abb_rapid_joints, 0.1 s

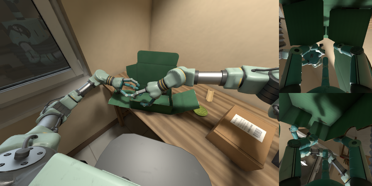R joints 100 18 -107 101 -73 38 54, 449 128 99, -8 71 -70, -100 -9 2, 48, tips 0 -32 146, 28 16 147, -28 16 146. L joints 43 49 -36 90 -74 80 30, 515 170 99, 8 -96 -25, 83 20 -51, 50, tips 0 33 147, 25 -17 146, -30 -17 147. Torso joints 256. Base. Camera 103 25 495, 68 20 -70, 29 -96 0
T_ROB_R: MoveAbsJ [100.1,17.9,-106.5,101.4,-72.9,37.6,54.3], vmax, fine, tool0;
T_ROB_R: g_MoveTo 48.1;
T_ROB_R: Set_thumb [0.0,-32.0,146.1];
T_ROB_R: Set_index [28.0,16.0,146.6];
T_ROB_R: Set_middle [-27.9,15.7,146.3];
T_ROB_L: MoveAbsJ [42.9,49.0,-35.9,89.9,-74.4,79.6,30.3], vmax, fine, tool0;
T_ROB_L: g_MoveTo 49.5;
T_ROB_L: Set_thumb [0.0,33.1,146.5];
T_ROB_L: Set_index [25.4,-17.0,146.1];
T_ROB_L: Set_middle [-29.8,-17.5,146.6];
Set_torso [255.9];
Set_base [0.0,0.0,0.0];

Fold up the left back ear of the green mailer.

T_ROB_R: MoveAbsJ [100.1,17.8,-106.5,101.2,-73.0,37.6,54.1], vmax, fine, tool0;
T_ROB_R: g_MoveTo 44.6;
T_ROB_R: Set_thumb [0.0,-31.9,146.1];
T_ROB_R: Set_index [24.5,11.5,145.1];
T_ROB_R: Set_middle [-28.4,15.5,146.5];
T_ROB_L: MoveAbsJ [42.5,48.7,-36.0,89.4,-74.5,79.4,30.3], vmax, fine, tool0;
T_ROB_L: g_MoveTo 59.8;
T_ROB_L: Set_thumb [0.0,38.4,147.8];
T_ROB_L: Set_index [34.6,-18.5,146.9];
T_ROB_L: Set_middle [-30.7,-18.6,146.5];
